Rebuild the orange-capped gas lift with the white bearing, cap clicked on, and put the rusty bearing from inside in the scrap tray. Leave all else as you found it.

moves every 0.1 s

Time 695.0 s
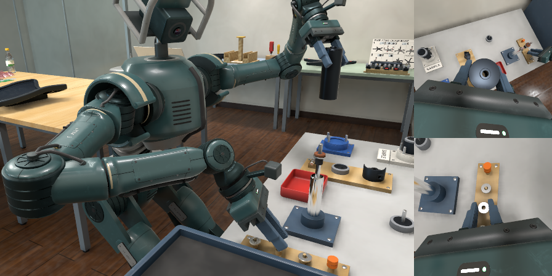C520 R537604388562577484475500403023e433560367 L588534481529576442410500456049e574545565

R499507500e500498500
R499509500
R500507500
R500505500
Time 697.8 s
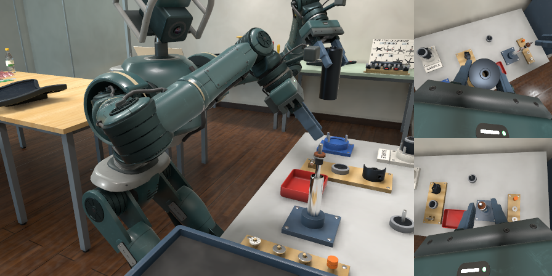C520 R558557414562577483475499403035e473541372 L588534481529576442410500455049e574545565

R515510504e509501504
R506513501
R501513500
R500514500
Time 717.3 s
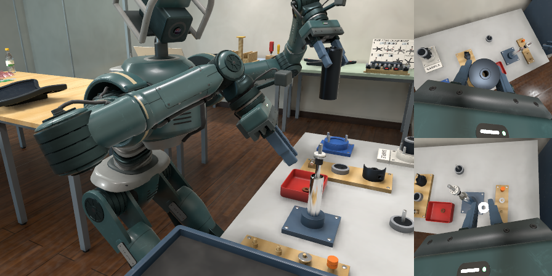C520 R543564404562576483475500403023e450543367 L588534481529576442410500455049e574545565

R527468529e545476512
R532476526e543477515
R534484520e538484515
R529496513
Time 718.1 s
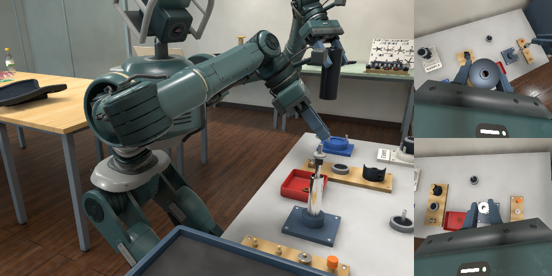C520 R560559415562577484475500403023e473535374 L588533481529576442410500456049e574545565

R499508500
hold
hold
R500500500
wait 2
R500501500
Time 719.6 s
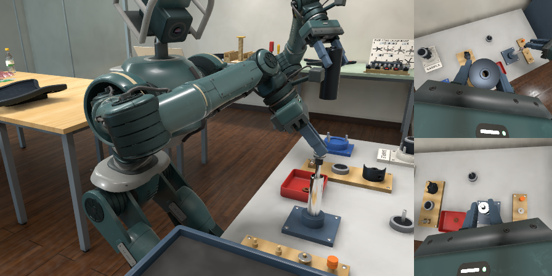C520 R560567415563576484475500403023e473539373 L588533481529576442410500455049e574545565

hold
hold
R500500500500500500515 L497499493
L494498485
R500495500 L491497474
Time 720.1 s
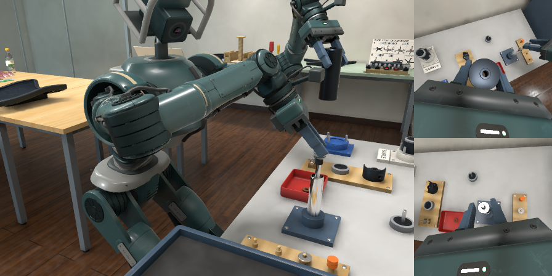C520 R560567415562576484475500403038e473539373 L587533478529576442410500456049e575545563

R500489500 L488497466
R500483500 L485497459
R499481498 L483496454
R492483494 L482496453
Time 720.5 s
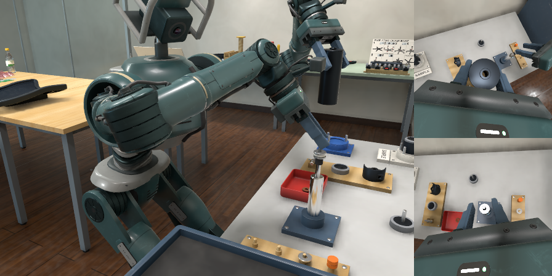C520 R560561415562576484475500403038e473537373 L581532461529577443410500455049e576540548

R485488488 L482496452
R478499479 L482496452
R475510470 L483496453
R476522465 L483496453
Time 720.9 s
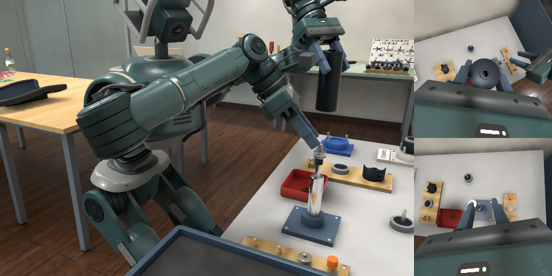C520 R552560407563576484475500403038e462539369 L573531441529577443411500455049e574535530

R482529463e459517490 L482495453
R489535465 L483496453
R494538467 L483497454499500500500
R498542471 L484499457
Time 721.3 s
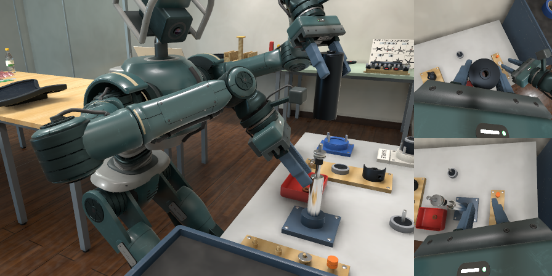C520 R546574392563576483475500403038e447547366 L565530421529577443411500455049e567530513

R501545475500500501500 L487503464
R503546481 L492512476
R503545486 L496520487
R502540492 L499524495
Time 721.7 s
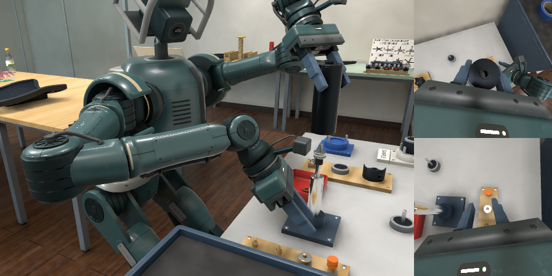C520 R547593383562577483475500403038e442554366 L561535410529576442411500455049e563531505

R501532496 L499525499
R500523499 L500526501
R500517500e501502500 L500525501
R500513501 L500528501
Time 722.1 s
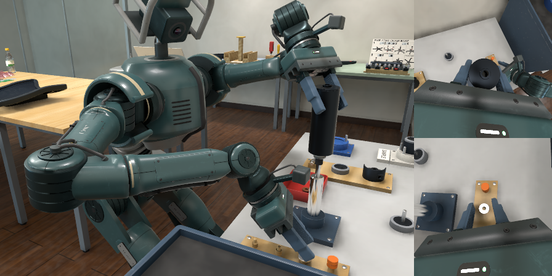C520 R548604382562577483474500403038e442557366 L561546410529576442411500455049e566537506

R500510500 L500532501
R500507500500499500500 L500536501
L499538500501500501500
R499500500 L499536500
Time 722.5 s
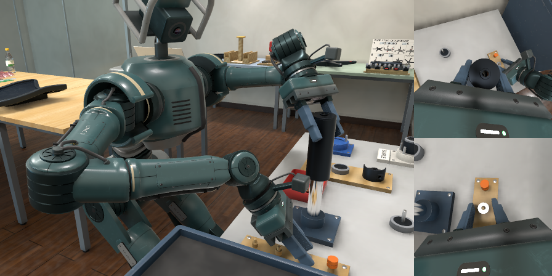C520 R548607382562576484475500403038e443558366 L561561410529576442410500455049e568545508

L500530500
L500524501
L500517501
L500509500
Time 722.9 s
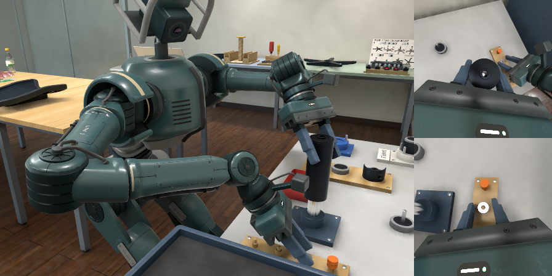C520 R547607382562576484475500403038e442558366 L561572410529577443411500455049e569551510

L500502500
hold
hold
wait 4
R500500500500500500478 L500500501
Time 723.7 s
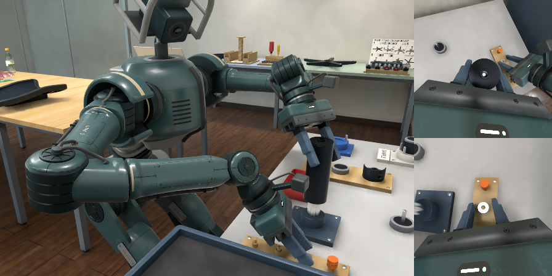C520 R547607382562576484475500403038e442558366 L561573410529577443411500455049e569552510

L500501501
L500506501
L500510501
L500512500
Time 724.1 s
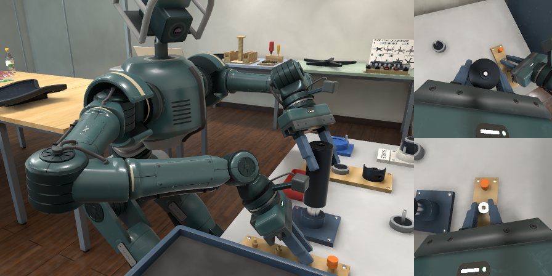C520 R547607382562576484475500403023e442558366 L561576410529577443411500455049e570553510

L500511500
R500500500500500500492
hold
hold
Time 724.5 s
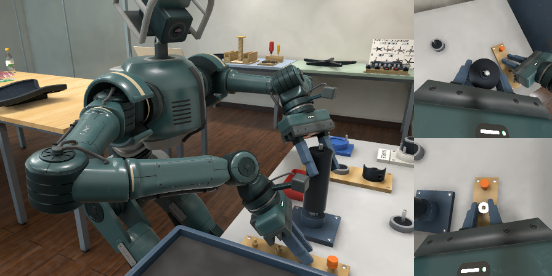C520 R547607382562577484475500403023e442558366 L561579410529577443411500455049e570555510

R500496500 L500500500499500500531
R500492500 L499500501
R500487500 L496497507
R501482500 L493492515
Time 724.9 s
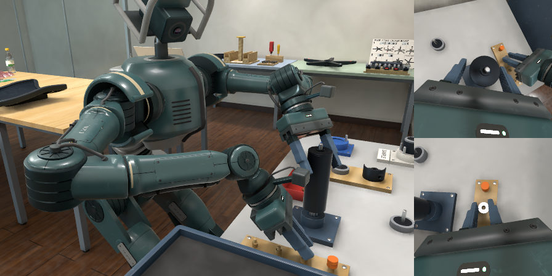C520 R547603382562577484475500403023e442557366 L560578412529576442411500455076e570555511

R501471501 L488485525
R501460503 L485482534
R502452505500501500500 L488480543
R504449508e508481500 L496481549501500500500
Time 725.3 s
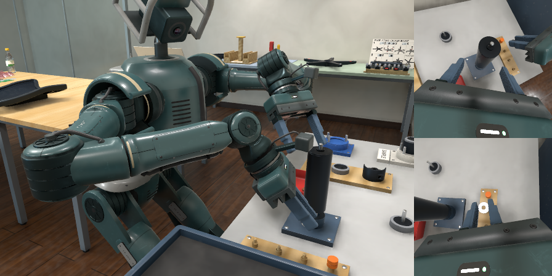C520 R548586383562576483475500403023e443553366 L556570427529576442411500455080e574552520

R506449512 L507485551
R507450516 L514489551
R509453522 L519491551
R510456527 L520491550
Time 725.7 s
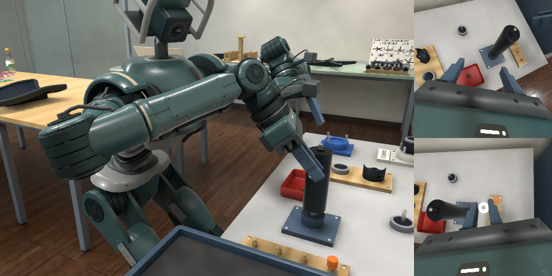C520 R551566391562577484475500403023e451544367 L562565448529576442410500455080e577552540

R513462533 L520492547
R515468538 L517493542
R515479541e534479513 L513495530
R515489540500500499500e531482514 L509496520
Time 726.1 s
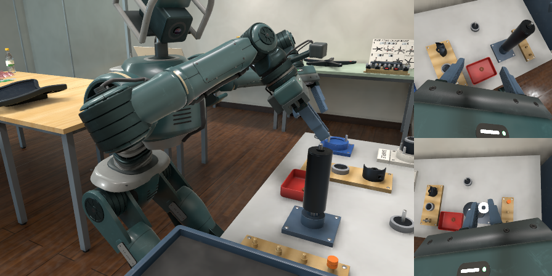C520 R557554408562577484475500403023e465536371 L569562463529576442410500456080e576553558

R512502531 L504498509
R508510520
R503513510
R501512503 L500500500
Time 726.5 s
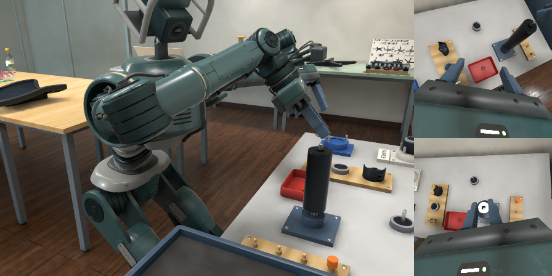C520 R560558415562576484475500403023e473534374 L570562465529576442410500455080e576553561

R500510501
R500507500
R500504499
hold
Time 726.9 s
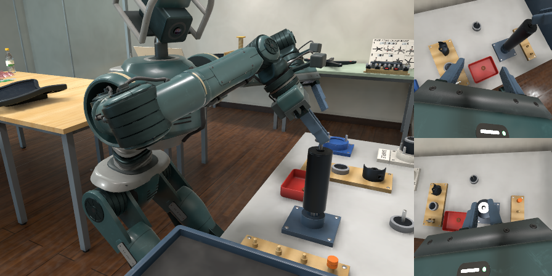C520 R560560415562576484475500403023e473535373 L570562465529576442410500455080e576553561

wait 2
R500501501
R500503501
R500506501
R500508500
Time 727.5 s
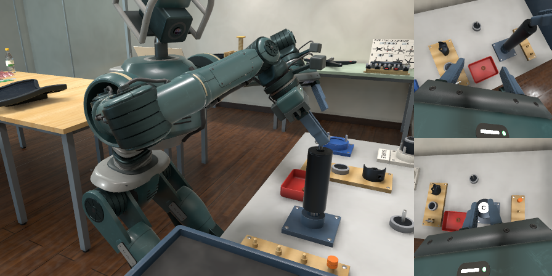C520 R560561415562576484475500403023e473536373 L570562465529576442411500455080e576553561

R500508500
R500507500
R500505500
hold
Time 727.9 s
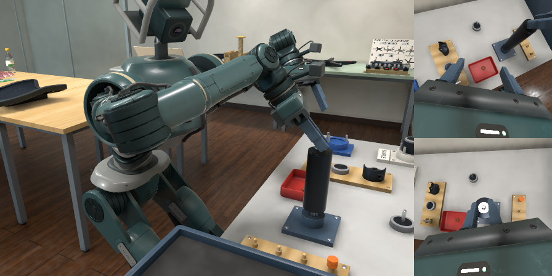C520 R560564415563576484475500403023e473538373 L570562465529576442411500455080e576553561

hold
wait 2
R500500500500500500512
hold
hold
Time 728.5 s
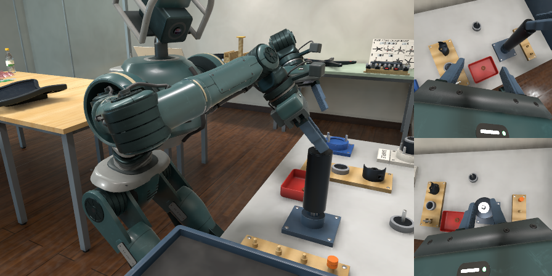C520 R560564415563576484475500403035e473538373 L570562465529576442411500455080e576553561

hold
R500495500
R500487500
R500482495
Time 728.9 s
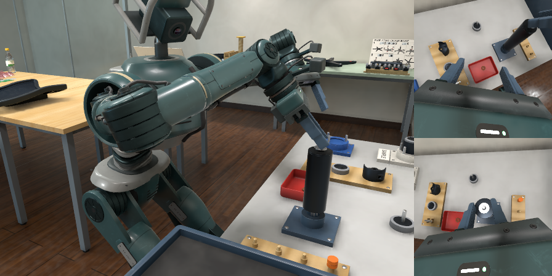C520 R560561415563576484475500403035e473537373 L570562465529576442411500455080e576553561

R500483487
R499492475
R499504463
R498516457
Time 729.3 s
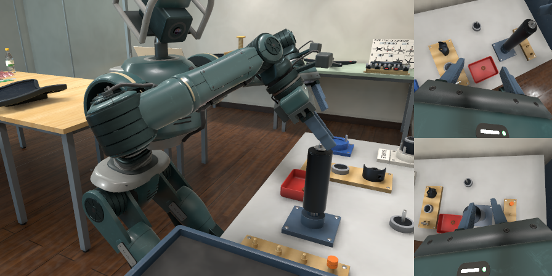C520 R560559403563576484475500403035e467538371 L570562465529576442410500455080e576553561

R498524456
R499530460e477515492
R499534462
R498538466
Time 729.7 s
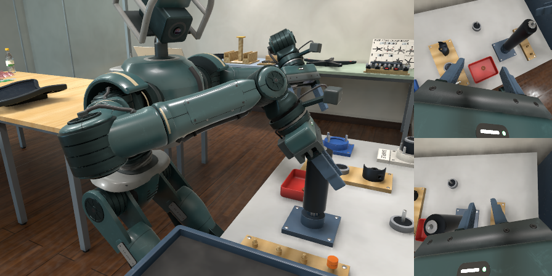C520 R559572386563576484475500403035e457545367 L570562465529576442410500455080e576553561

R498542471500500501500
R499545477
R500546483
R499543489
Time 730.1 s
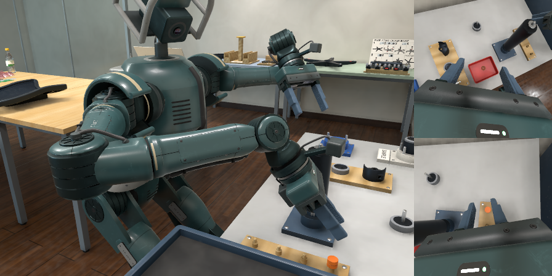C520 R559591377562577484475500403035e452552366 L570562465529576442411500455080e576553561

R499537494
R500528498
R500519500
R500515500e500502500
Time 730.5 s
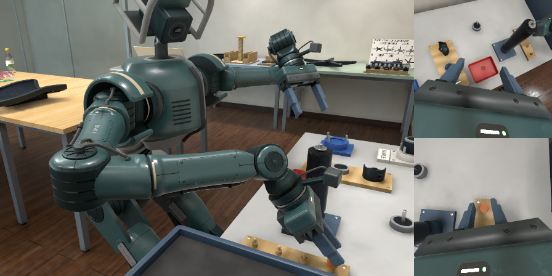C520 R559602376562577483474500403035e451557366 L570562465529576442411500455080e576553561

R500512500e500501500
R500508500e500501500
R499505501500499500500
hold
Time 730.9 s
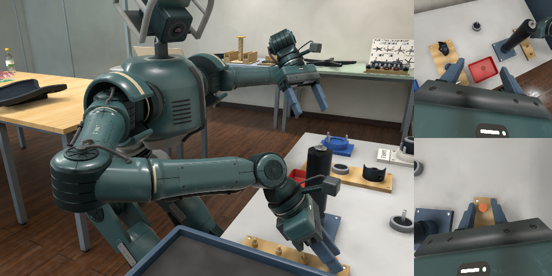C520 R558605376562577484475500403035e451557366 L570562465529576442410500455080e576553561

R500500500
hold
R500499500500500500465
hold
hold
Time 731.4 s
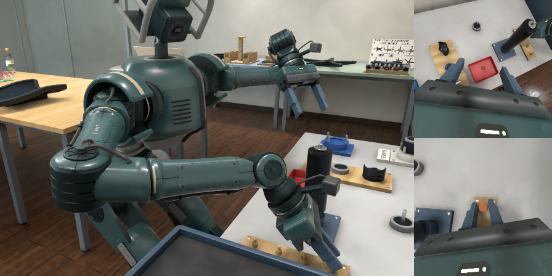C520 R558605376562577484475500403020e451557366 L570562465529576442411500455080e576553561

hold
hold
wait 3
R500497500
R500493500
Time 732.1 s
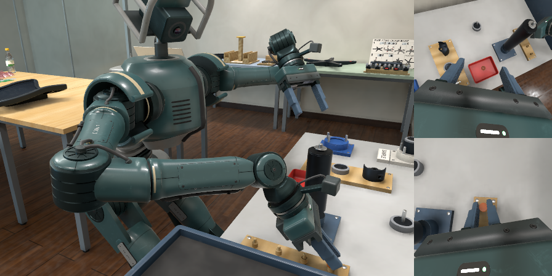C520 R558605376562577484475500403018e451557366 L570562465529576442411500455080e576553561

R500487500
R501482500
R502471501
R504461504
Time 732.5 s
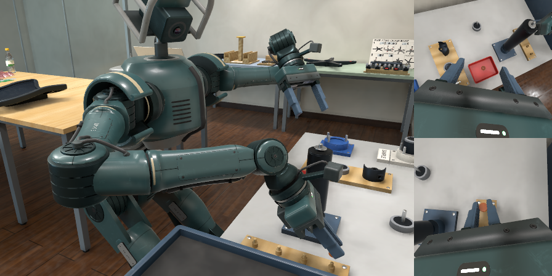C520 R559597376562577484475500403018e451555366 L570562465529576442411500455080e576553561

R506453509
R509451514500501500500e516480503
R511452520
R511454525
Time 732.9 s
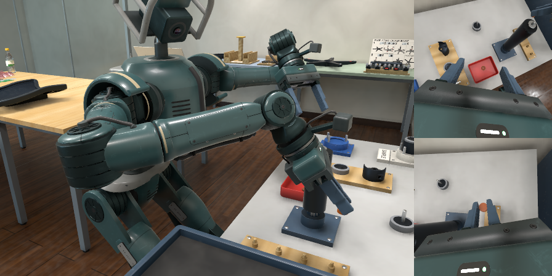C520 R562577382562577484475500403018e457547367 L570562465529576442411500455080e576553561

R510457530
R508461534
R504466538
R500469542
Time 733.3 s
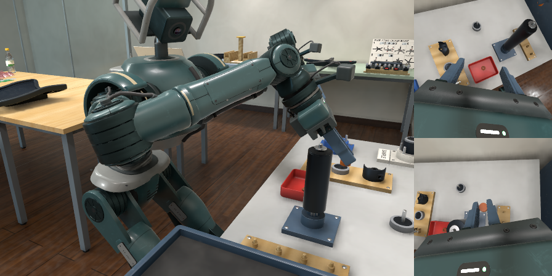C520 R565560396562577484475500403018e467540371 L570562465529576442411500455080e576553561

R494476543e516479511
R489485540
R488496531
R490505521500500500500
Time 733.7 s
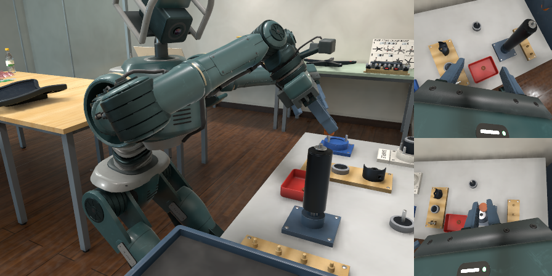C520 R562553412562577484475500403018e473533374 L570562465529576442411500455080e576553561

R494510511
R498511504
R500510500
R500508499
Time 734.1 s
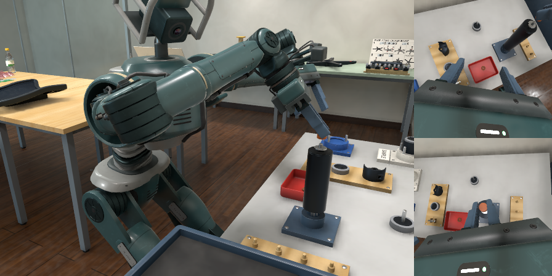C520 R560557415562577484475500403018e473534374 L570562465529576442410500455080e576553561

hold
R500501500
hold
R500500500
hold
R500502500
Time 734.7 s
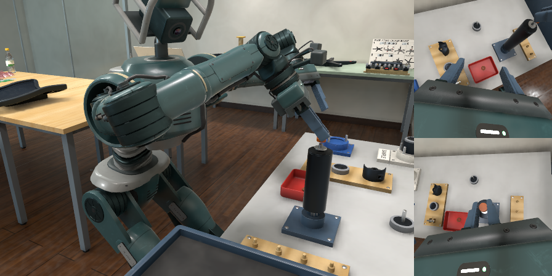C520 R560559415562577484475500403018e473535374 L570562465529576442411500455080e576553561

R501503500
R501506500
R500508500
R499509500
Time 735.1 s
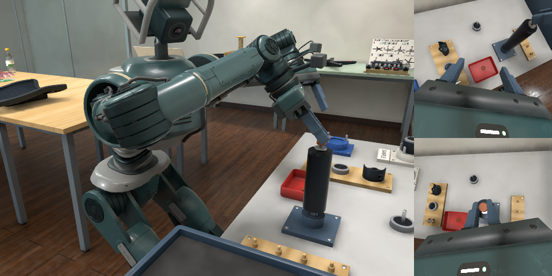C520 R560560415563576484475500403018e473536374 L570562465529576442411500455080e576553561

R500511500500500502500
R501510500501500502500
R500513499501500503500
R500515499501500504500
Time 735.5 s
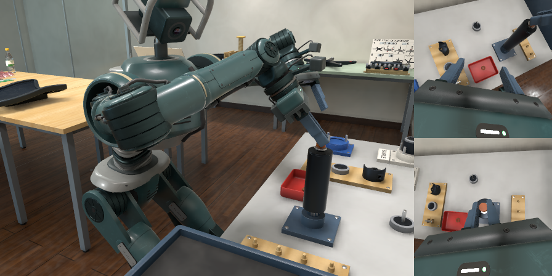C520 R560562415563576484475500403018e473536373 L569561465529576442411500455080e576553561

R500516499
R500517500
R500518500501500504500
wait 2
R500512500500499503500
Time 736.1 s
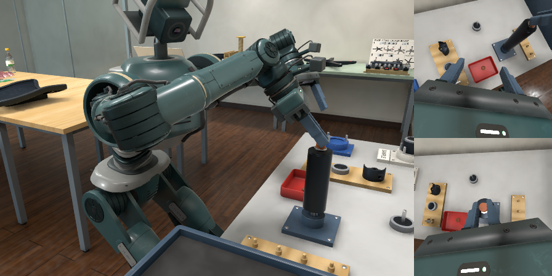C520 R560562415562576484474500403018e473537373 L569561465529576442411500455080e576553561

R500506500500499502500
R500502500500500501500
R500499500500500500500
R500498500
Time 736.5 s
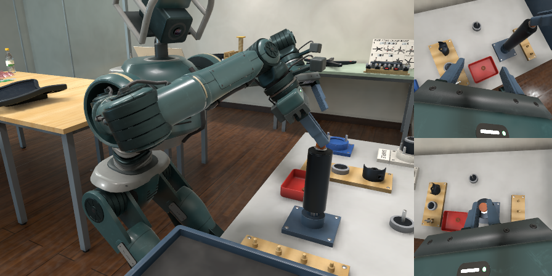C520 R560562415562577484475500403018e473537373 L570562465529576442411500455080e576553561

hold
hold
R500498500500500499540
R500498500500500499540
R500499500499500500540
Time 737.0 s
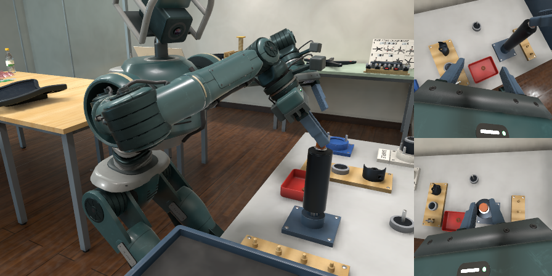C520 R560561415563576484475500403033e473537373 L570561465529576442410500455080e576553561

R500500500499500500540
R500500500500500500532
hold
hold
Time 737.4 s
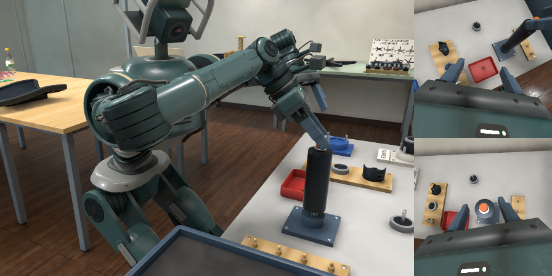C520 R560561415563576484475500403069e473536373 L570562465529576442410500455080e576553561

R500501500
hold
hold
R498496500
R495489501
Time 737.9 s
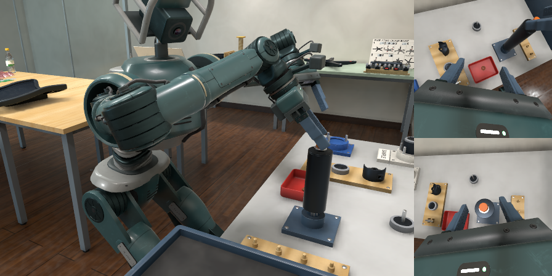C520 R560560415563576484475500403070e473536373 L570562465529576442411500455080e576553561

R487480501
R476474500
R465471498e475486495
R456473496 L500500500
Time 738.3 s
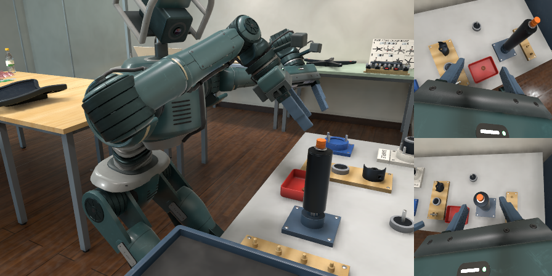C520 R548549415563576484475500403070e466532372 L570562465529576442410500455080e576553561

R454477495
R456480495
R464483496
R475488497
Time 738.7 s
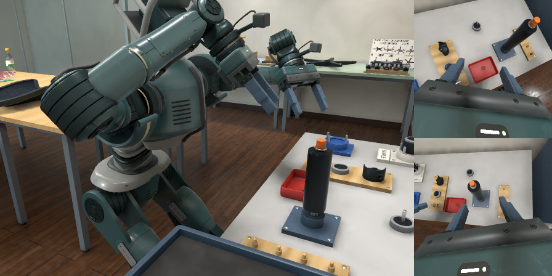C520 R531541414563576484475500403070e453530370 L570562465529576442410500455080e576553561

R486493498501501501500
hold
hold
hold
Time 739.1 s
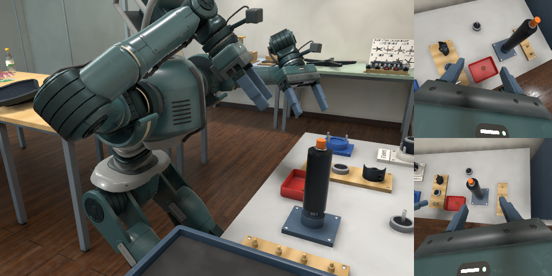C520 R529540413562576484475500403070e451530370 L570562465529576442411500455080e576553561

R500500500
hold
hold
hold
